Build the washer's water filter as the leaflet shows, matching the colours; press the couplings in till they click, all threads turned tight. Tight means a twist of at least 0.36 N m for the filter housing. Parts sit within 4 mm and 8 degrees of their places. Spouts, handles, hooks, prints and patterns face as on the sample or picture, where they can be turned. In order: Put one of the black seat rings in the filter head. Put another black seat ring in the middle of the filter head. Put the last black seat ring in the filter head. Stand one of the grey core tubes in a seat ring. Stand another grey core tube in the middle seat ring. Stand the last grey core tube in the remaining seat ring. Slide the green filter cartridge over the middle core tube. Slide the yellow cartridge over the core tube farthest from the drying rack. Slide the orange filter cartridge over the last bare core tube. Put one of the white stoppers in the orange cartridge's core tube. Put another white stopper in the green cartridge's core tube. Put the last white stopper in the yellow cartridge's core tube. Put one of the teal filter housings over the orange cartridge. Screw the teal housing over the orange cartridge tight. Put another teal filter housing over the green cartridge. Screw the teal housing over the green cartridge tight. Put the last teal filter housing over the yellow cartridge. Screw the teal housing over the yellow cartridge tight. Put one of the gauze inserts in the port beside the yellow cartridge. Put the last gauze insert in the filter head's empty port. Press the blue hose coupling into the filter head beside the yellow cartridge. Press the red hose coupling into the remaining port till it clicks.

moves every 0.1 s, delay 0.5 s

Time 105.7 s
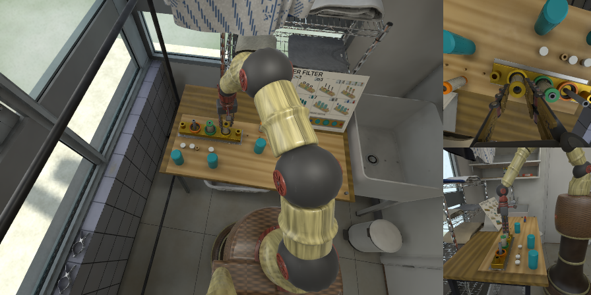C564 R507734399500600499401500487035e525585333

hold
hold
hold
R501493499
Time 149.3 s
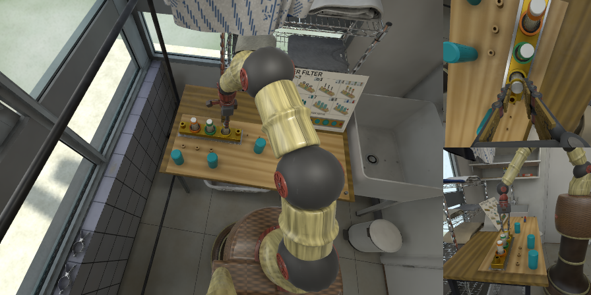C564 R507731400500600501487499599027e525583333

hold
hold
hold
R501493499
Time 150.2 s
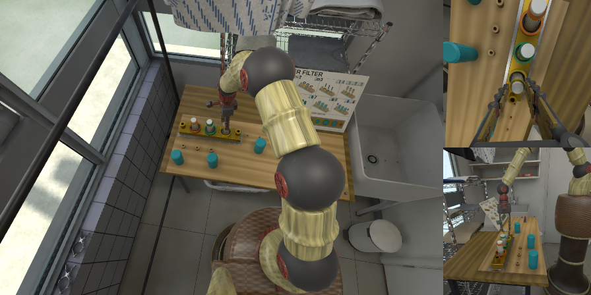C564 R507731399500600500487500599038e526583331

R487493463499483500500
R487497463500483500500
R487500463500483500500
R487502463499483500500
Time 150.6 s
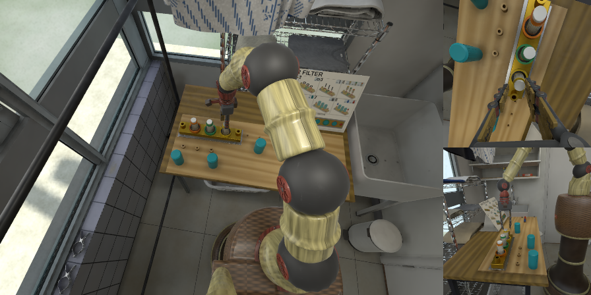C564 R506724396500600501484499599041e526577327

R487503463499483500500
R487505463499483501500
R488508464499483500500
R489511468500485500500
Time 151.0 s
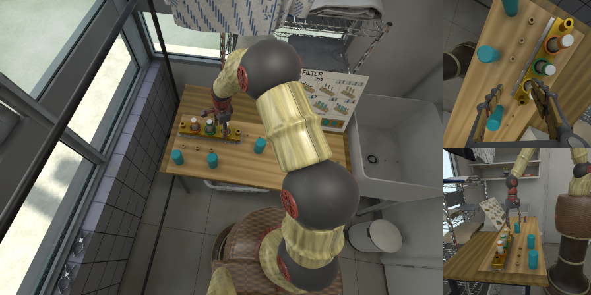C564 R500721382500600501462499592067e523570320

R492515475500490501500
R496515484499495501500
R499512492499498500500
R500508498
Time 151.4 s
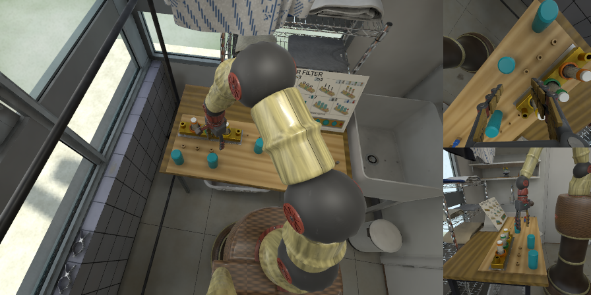C564 R494723366500600500439500579067e519567313

R501503499
hold
hold
hold
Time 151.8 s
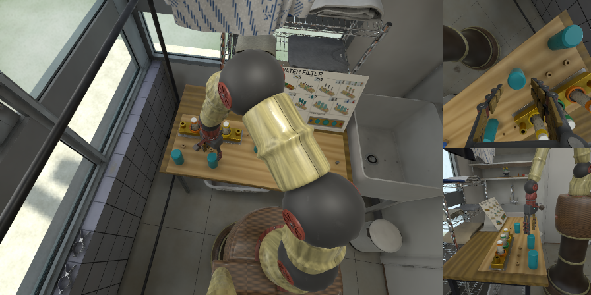C564 R491730356500600500427500568067e514569312

R500502499
R500507499
R500512498
R501515498
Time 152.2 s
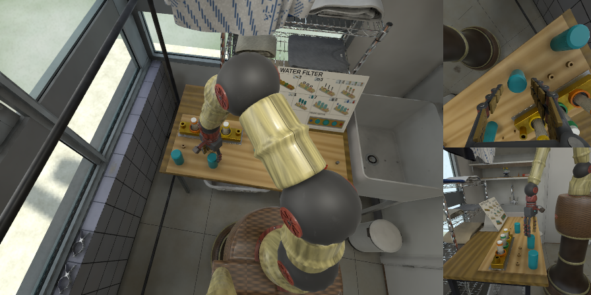C564 R490733355500600500427500568067e513570313

R501513498
R501508499501500501460
R501504499501500501460
R502501499500500500460
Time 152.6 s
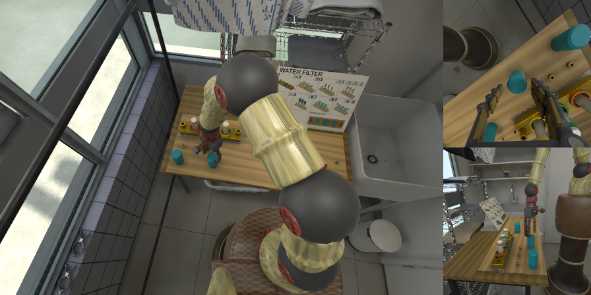C564 R490734356500600500427500568067e513572314

R501499499
hold
R501498499500500500460
R501498499500500500460
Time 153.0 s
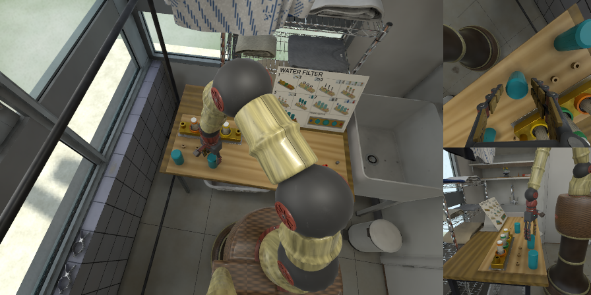C564 R490740355500600500427500568067e512576316

R501498499501500500490
R501498499501500500490
R501498499500500500490
hold
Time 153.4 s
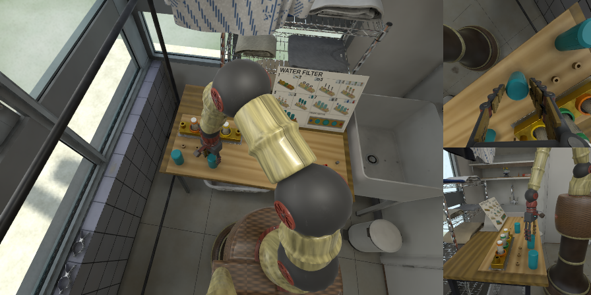C564 R490741355500600500427500568056e511577316

hold
hold
hold
R501492499
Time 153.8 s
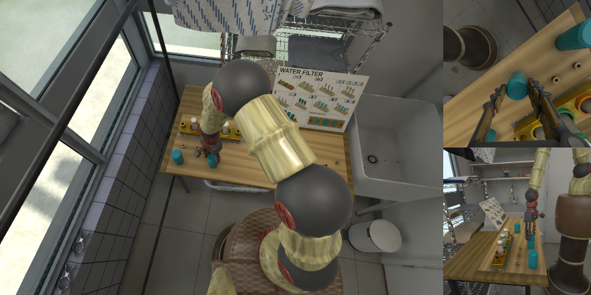C564 R490741355500600500427500568051e511577316

R500485500
R497474506500497501500
R494466513500494500500
R489461524500488500500
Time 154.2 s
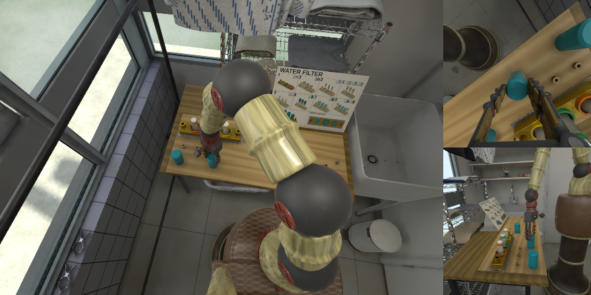C564 R490741355500600500427500568051e511577316

R484462532500483500500
R481465538500482500500
R481469540500481500500
R481473541500481500500
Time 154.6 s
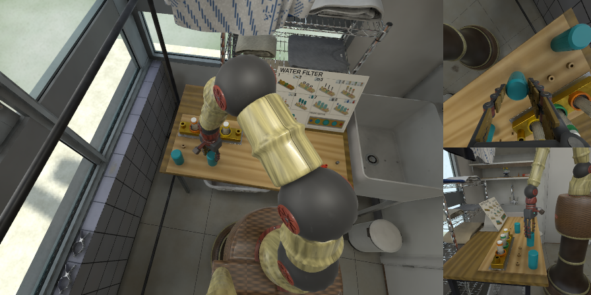C564 R489733357500600500425500566051e513573314

R480474541501481500500
R480476540501481501500
R480477539501481501500
R482481538501483501500
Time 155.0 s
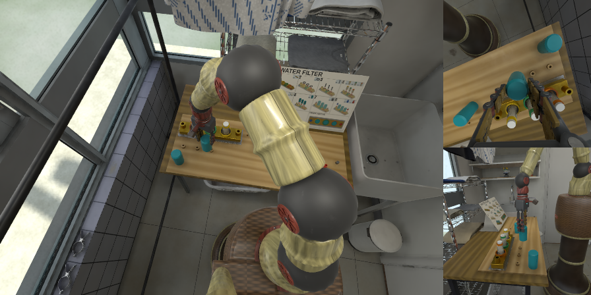C564 R482718372500600500411500545051e513567313

R483487536501484500500
R487496528501489500500
R491504519501494501500
R496507509
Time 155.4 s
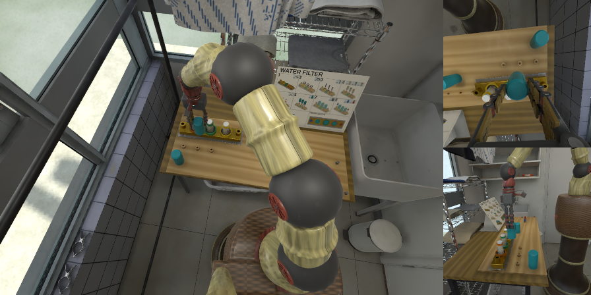C564 R473708390500600500402500517051e511570318

R500506502
R501502498
hold
hold
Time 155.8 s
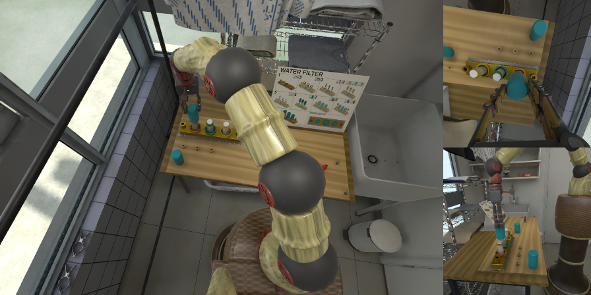C564 R466705404500600500400500497051e508578324

hold
R501504499
R501511499500500499500
R501521498
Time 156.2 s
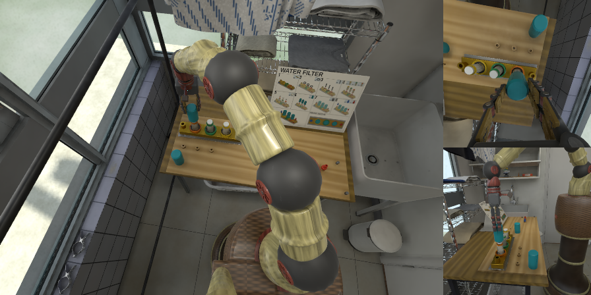C564 R465707406499600500400499496051e507581326

R500529498
R501532498
R501528499
R501520499
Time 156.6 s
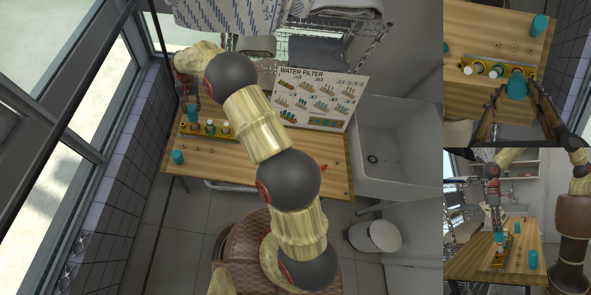C564 R465709406500600500400500496051e507582327

R502514498
R501507499
R501505498500504500504
R501502499500523500500
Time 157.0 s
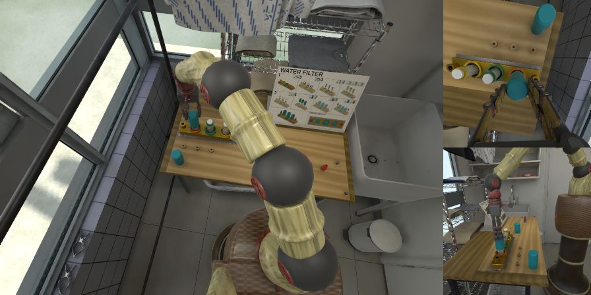C564 R465722406501600500400501496051e505589330

R501501499500543500500
R501501499500553500500
R501501499500555500500
R501501499500556500500
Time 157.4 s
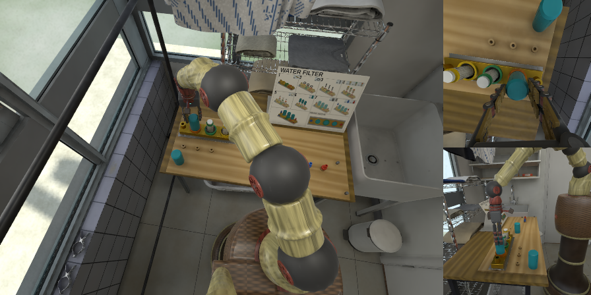C564 R465729406500600500400500497051e504594331

R501501499500556500500
R501501499500556500500
R501501499500555500500
R501501499500555501500
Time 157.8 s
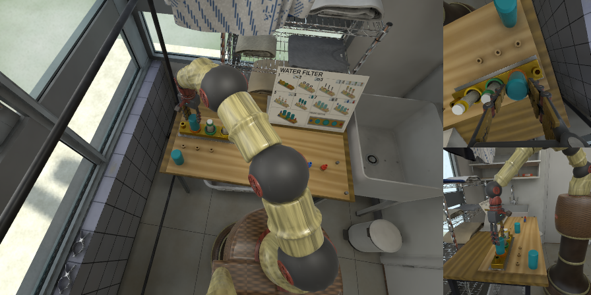C564 R464729406500600500418500557051e503595332

R501500499500556501500
R501500499500556501500
R501501499500552500510
R501501499500532500500
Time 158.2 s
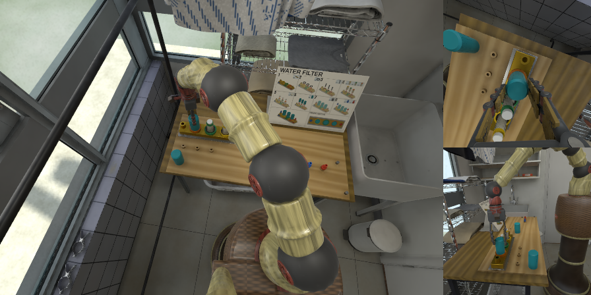C564 R464729406500600500487500599051e503595333

R501500499500511501500
R501500499
R502497498500500500500
hold
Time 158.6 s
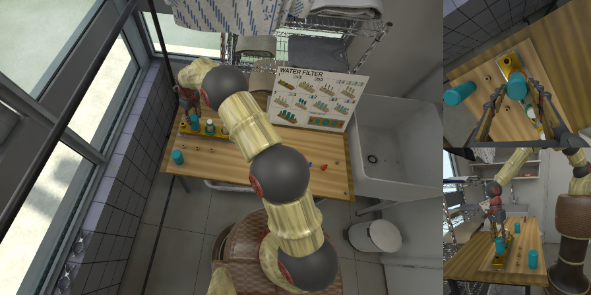C564 R464729406499600500564500576051e504595332

R501497498
hold
hold
R501498499500478500500
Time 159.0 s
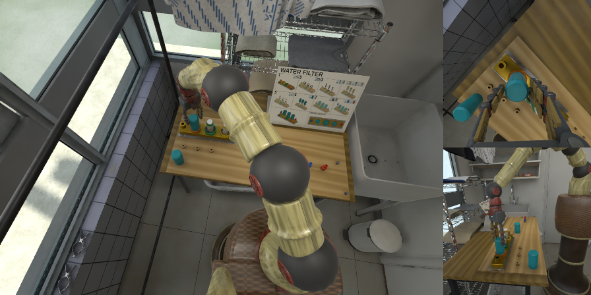C564 R465730406498600500578501563062e504595332

R501498499500457500500
R501497499500449500500
R501497498500448500500
R501497498500448500500
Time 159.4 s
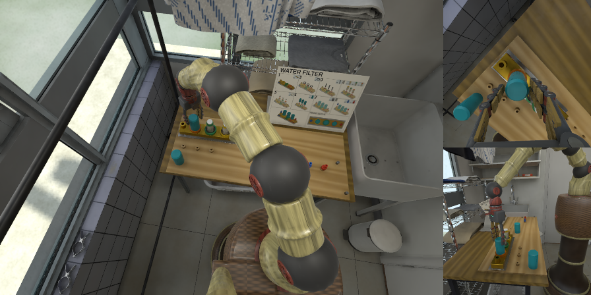C564 R465730406499600500578501563062e504595332

R501498499500448500500
R501498499500449501500
R501498498500449501500
R502498498501448500500
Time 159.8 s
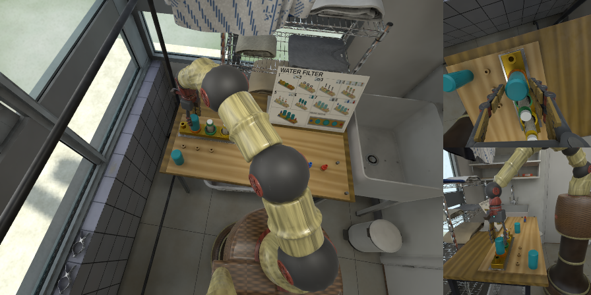C564 R465730406499600499527501596062e504595332

R501497499501448500500
R501497499500449500500
R501498499500449500500
R501499499500448500500
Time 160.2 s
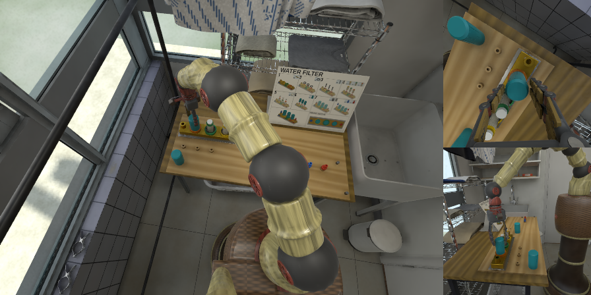C564 R465730406500600499451501587062e504595332

R501498499500448500500
R501497499500448500500
R501497498500448500500
R501497498500449501500
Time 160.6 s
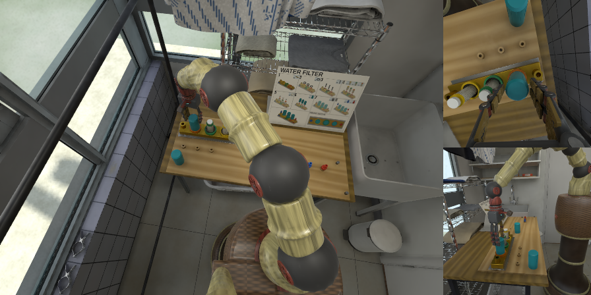C564 R465729406500600500404500527062e504595332

R501498499500449501500
R502498499501448500500
R501498499501448500500
R501498498500449500500
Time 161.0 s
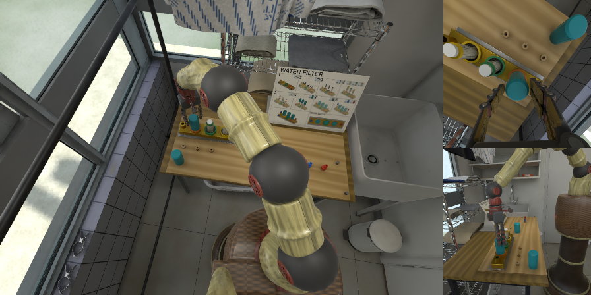C564 R465730406501600500413501451062e504595332

R501498498500449500500
R501498499500448500500
R501498499500448500500
R501498498500448500500
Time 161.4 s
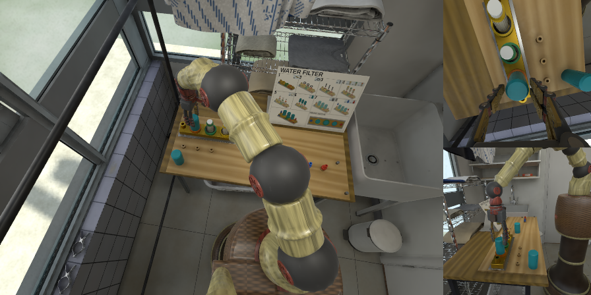C564 R465729406500600501473501404062e504594331

R501498498500448500500
R501497498500449500500
R501498499500449500484
R501498499500448500500
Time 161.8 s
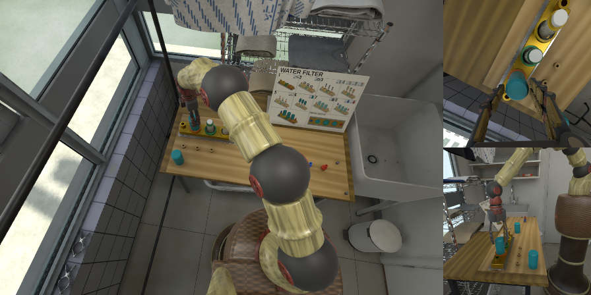C564 R465729406500600501549501413062e504594332

R501498499500452500500
R501497499501470501500
R501497499500493501500
R502498498500521500500
